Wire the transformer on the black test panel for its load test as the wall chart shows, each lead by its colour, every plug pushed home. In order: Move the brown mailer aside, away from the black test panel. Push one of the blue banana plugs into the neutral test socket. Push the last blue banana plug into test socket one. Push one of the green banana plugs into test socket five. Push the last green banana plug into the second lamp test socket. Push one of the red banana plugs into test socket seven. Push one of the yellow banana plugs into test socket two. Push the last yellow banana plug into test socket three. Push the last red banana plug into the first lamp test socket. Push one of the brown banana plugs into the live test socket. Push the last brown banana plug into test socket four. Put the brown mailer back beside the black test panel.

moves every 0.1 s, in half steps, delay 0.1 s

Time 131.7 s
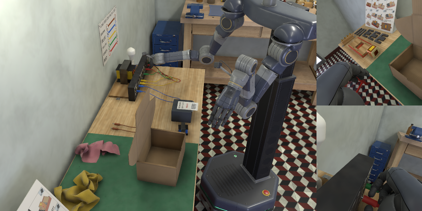C535 R485763749463587531516473595007t515531606i518561608m507544564r490541557l478541551e575714689 L558695507482598511551500586096t515512623i521394624m504394625r487393622l472396602e600714550

R526498496i499502500
R522500496r500500502
R514500498m500500503r500500502l501500502
Rt501500500m500500504
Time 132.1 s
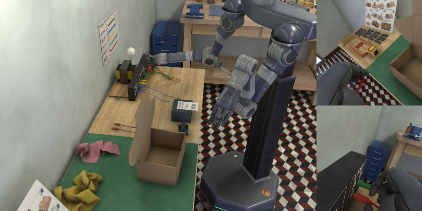C535 R490764748463587531516473595007t516532606i518563608m507544569r490541560l478539555e580716687 L558695507482598511552500586096t515512623i521394624m504394625r487393622l472396602e600714550

R502498498m500500504r500500502l501500502
Rm500500503r500500502
Rt501504500i501496500m500500502r500500505l500500503
Ri501495500
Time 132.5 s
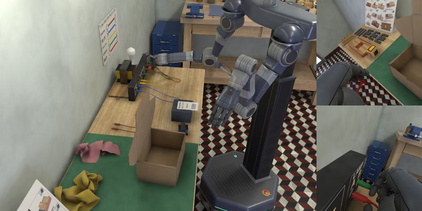C535 R490764748463587531516473595006t517532606i518563608m507543573r490540563l479539558e580716687 L558695507482598511552500586096t515512623i521394624m504394625r487393622l472396602e600714550

Rt500504500i500495500
Rt500499500i501495500
Rt500497500i501495500
Ri501495500
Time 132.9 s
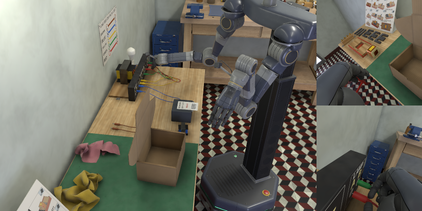C535 R490764748463587531516473595001t518534606i519557608m507543574r490540566l479539559e580716687 L558695507482598511552500586096t515512623i521394624m504394625r487393622l472396602e600714550

Ri500495499
Rt500505498i500496497r500500499
Rt501512494i502491493m500500497r500500497l500500498
Rt502518491i503487489l501500497
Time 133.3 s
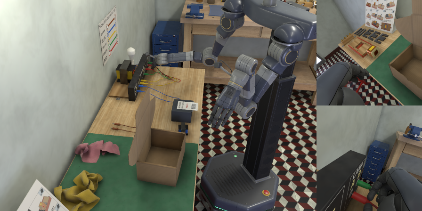C535 R490764748463587531516473595000t517534606i519553608m507543574r490540565l479539559e580716687 L558695507482598511552500586096t515512623i521394624m504394625r487393622l472396602e600714550

R500496500t502514493i503487492m500500497r500500497
R494496498t501509497i502491495m500500497r500500497l501501497
R486496498i502490494m500500497r500500497
R480494498t502511496i503488492m500500497r500500497l500500498
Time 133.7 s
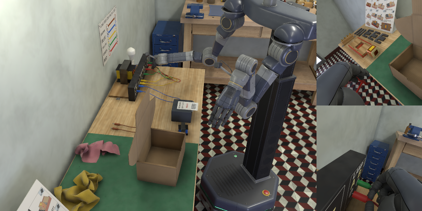C535 R490764748463588532517473595000t517537604i520554609m507544569r490540561l479540555e580716687 L558694507482598511552500586096t515512623i521394624m504394625r487393622l472396602e600714550

R474492496t503512494i502485490m500500497r500500497l500500498
R472494496t503514493i503484489m500500497l500500498
R470492496t504516491i504482487m500500497r500501498l500501498
R468492496t505517490i505481486m500500497l500501498
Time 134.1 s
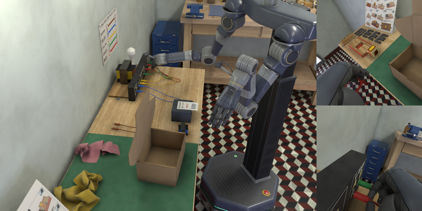C535 R488764748464588532518473595000t515538604i519554609m507544565r491540558l479540553e577715688 L559694507482598511552500586096t515512623i521394624m504394625r487393622l472396602e600714550

R472494496m500501498r499501499
Rr499501499l500501499
Rm500501499
hold
Rr500501499
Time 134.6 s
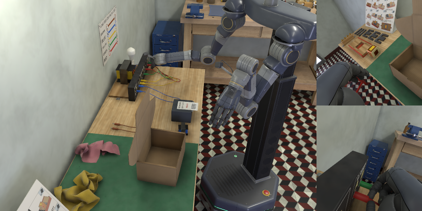C535 R488764748464588532518473595000t515539604i519554608m507545563r490542556l478542551e576714688 L559694507481598511552500586096t515512623i521394624m504394625r487393622l472396602e600714550

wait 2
Lm500501500
Li498500500m500515500r500508501l500501501
Li496500500m500547485r500538496l502520507
Li495500500m501555465r502563471l505552498
Lm502542453r502554450l507563471
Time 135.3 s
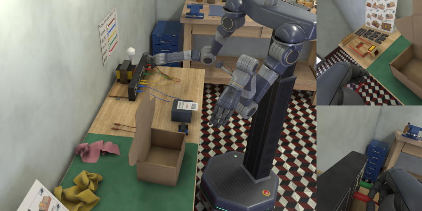C535 R488764748464588532518473595000t515539604i519554608m507545563r490542556l478542551e576714688 L559694507481598511552500586086t515512623i518395624m504427619r487418621l473408607e600714550

Li498500500m502518464r502527451l505542452
Lr501505472
hold
hold
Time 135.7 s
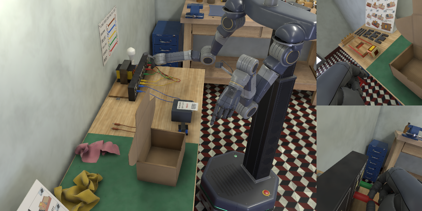C535 R488764748464588532518473595000t515539604i519554608m507545563r490542556l478542551e576714688 L559694507481598511552500586072t515512623i516395624m506456576r490460569l478462565e600714550

R488496498t505515492i504483487m500500501r500501500 Lm500500499r500500499l501500498
R502496500t504506498i502493494m500499505r500500503l501499503
R504496500t503495502i500505498m500498508r500498508l501498507
Rt502491502i499510499m499500506r500499506l500498505
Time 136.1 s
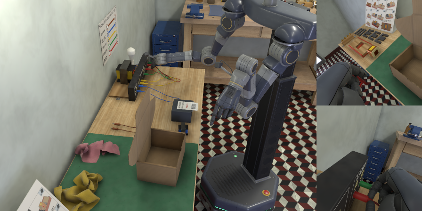C535 R488764748463587531517473595000t516538604i519554608m507544564r490543557l478542552e578715687 L558694507482598511551500586072t515512623i516395624m506456574r490460566l479461560e600714550

Rt501490503i498510500m499500506r500499503
Ri498508501m500500505r500500502l500500502
R504500500t500498500i499502500m500500502r500500502
Ri500499500m500500502r500500502
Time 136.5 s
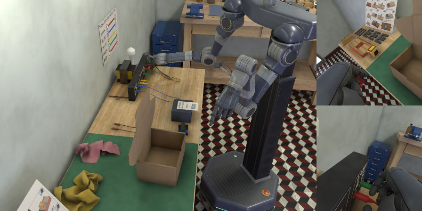C535 R488763748463587531516473595010t518529607i517565608m506543573r490541563l478540557e579716687 L558695507482598511551500586072t515512623i516395624m506456574r490460566l479461560e600714550

Rt500501500r500500502l500500501
Rm500500501
Rr500499501
R504494498
R512476494
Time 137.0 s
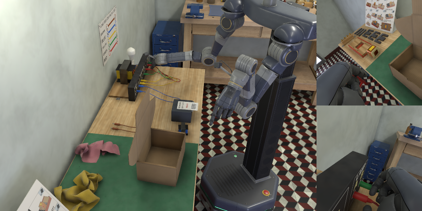C535 R488764748463587531516473595009t518530607i518564608m506543574r490541566l478540559e579716687 L558695507482598511552500586072t515512623i516395624m506456574r490460566l479461560e600714550

R522458484
R531456456
R535462431500498500500e543522465
R527454418498486498500e547522463
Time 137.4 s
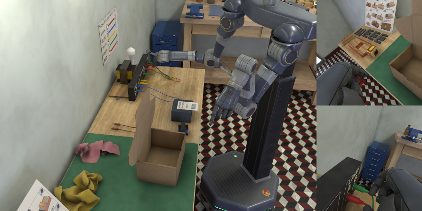C535 R493756742463587531516473595009t518530607i518564608m506543574r490540566l478540559e587720681 L558694508482598511552500586072t515512623i516395624m506456574r490460566l479461560e600714550

R515444414494472496500e545518461
R511438414492464494500
R511438416492460494500
R511438418492460494500
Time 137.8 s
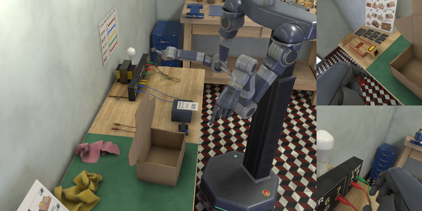C535 R497744723460590519494477597009t518530607i518564608m506543574r490540566l478540559e596723672 L558695507482598511552500586072t515512623i516395624m506456574r490460566l479461560e600714550

R509438416494460494500
R509438416494460492500
R509438416494460490500
R509438416494460490500
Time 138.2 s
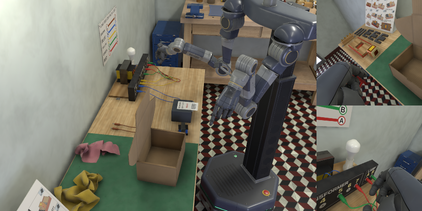C535 R499730704462593503465483592009t518530607i518564608m506543574r490540566l478540559e598724669 L558695507482598511552500586072t515512623i516395624m506456574r490460566l479461560e600714550

R509438416496460492500e482494530
R509438416496460492500
R509438418496460490500
R507438416498460488500
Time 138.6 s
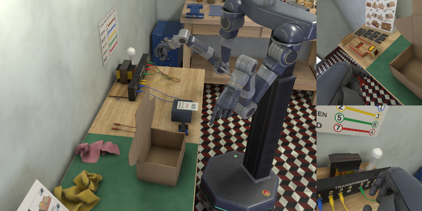C535 R501717684469595490438488577009t518530607i518564608m506543574r490540566l478540559e592722676 L558695507482598511552500586072t515512623i516395624m506456574r490460566l479461560e600714550

R507438416498460488500
R507436416498460490500
R507438416498460490500e413456545
R509444422500464490500e416452533
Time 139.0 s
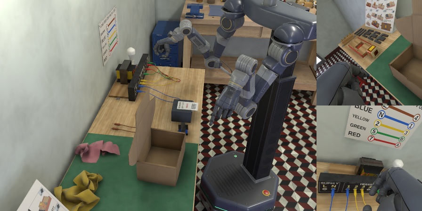C535 R503704666482597482417495555009t518530607i518564608m506543574r490540566l478540559e575715687 L558695507482598511552500586072t515512623i516395624m506456574r490460566l479461560e600714550

R509452430500468492500e424456517
R507468438500474494500
R507484450500480494500
R504492472500488496500
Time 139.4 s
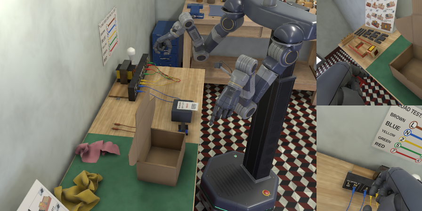C535 R505695651492598480406499535009t518530607i518564608m506543574r490540566l478540559e563708688 L558695507482598511552500586072t515512623i516395624m506456574r490460566l479461560e600714550

hold
hold
hold
hold
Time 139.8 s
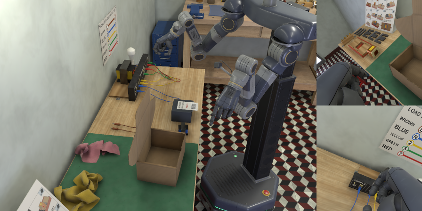C535 R506695648494598480405501531009t518530607i518564608m506543574r490540566l478540559e562707688 L558695507482598511552500586072t515512623i516395624m506456574r490460566l479461560e600714550

B500500499
B499498493
B497494481
B494490466
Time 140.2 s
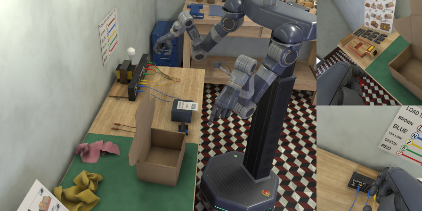C535 R506695652493598480406501534009t518530607i518564608m506543574r490540566l478540559e564707691 L555695510482598512554499584072t515512623i516394624m506456574r490460566l479461560e598714552

B492487453
R504500508 B490485443
B489482436
B488481430
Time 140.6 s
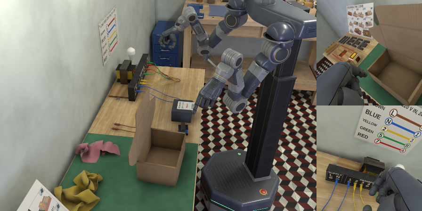C535 R514695677491598481412501547009t518530607i518564608m506543574r490540566l478540559e574707704 L543695529484598514565500576072t515512623i516394624m506456574r490460566l479461560e592714562

B487480427
B487480427
B487481430
B488483436
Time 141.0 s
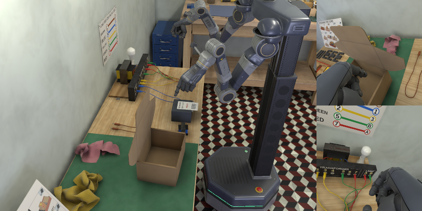C535 R537695717486598484426501567009t518530607i518564608m506543574r490540566l478540559e604707730 L528695567488598518582500558072t515512623i516394624m506456574r490460566l479461560e583714588

B490485444
B493488455
B495491467
B497494480
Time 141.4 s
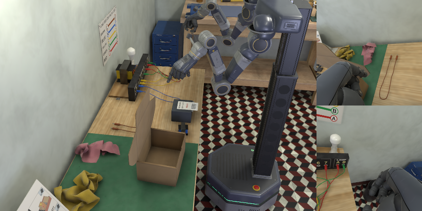C535 R553695736484598485435501576009t518530607i518564608m506543574r490540566l478540559e619707739 L524694588490598519589500546072t515512623i516394624m506456574r490460566l479461560e581714601

B499497491
B501497490
B504494479
B506490464
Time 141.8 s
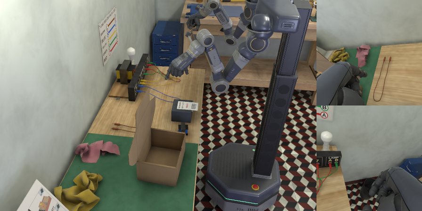C535 R557695741483598487439500579009t518530607i518564608m506543574r490540566l478540559e625707742 L522695594491598520591500542072t515512623i516394624m506456574r490460566l479461560e580714606

B508486451
B509483441
B510480434
B511479429
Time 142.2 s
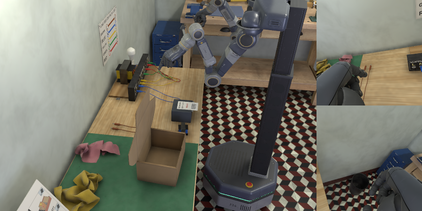C535 R572695761482598489452501588009t518530607i518564608m506543574r490540566l478540559e637707750 L514695622495598521596499527072t515512623i516394624m506456574r490460566l479461560e574714622

B511479427
B511479428
B510480432
B509482439
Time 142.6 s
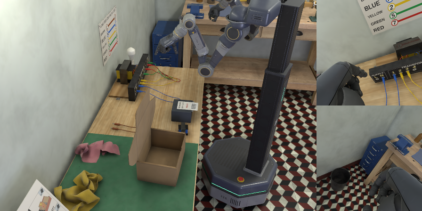C535 R598695786480598494472501596009t518530607i518564608m506543574r490540566l478540559e660707760 L511695663499598522600500506072t515512623i516394624m506456574r490460566l479461560e570714649

B508485448
B507488459
B504492471
B502496485
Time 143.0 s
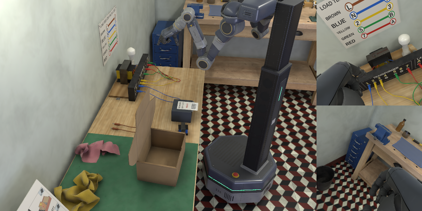C535 R620695799479598497488501599009t518530607i518564608m506543574r490540566l478540559e680707765 L515694692502598521599500490072t515512623i516394624m506456574r490460566l479461560e571714672

hold
hold
hold
hold
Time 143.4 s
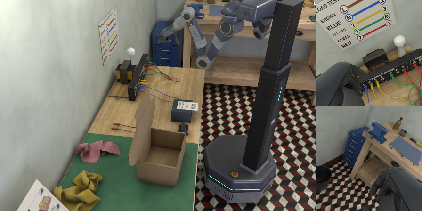C535 R621695799479598497488500599009t518530607i518564608m506543574r490540566l478540559e680707765 L515695692503598522599500489072t515512623i516394624m506456574r490460566l479461560e571714672

hold
hold
hold
hold
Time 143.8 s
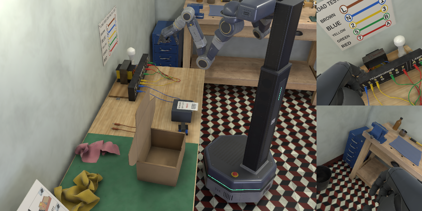C535 R621695799479598497488501599009t518530607i518564608m506543574r490540566l478540559e680707765 L515695692503598521599500489072t515512623i516394624m506456574r490460566l479461560e571714672

R500500496
R500508498e500508500 L500508498e500510500
R502522498e500522502 L502524498e500524500
R502536498e500538500 L502538498e500538500
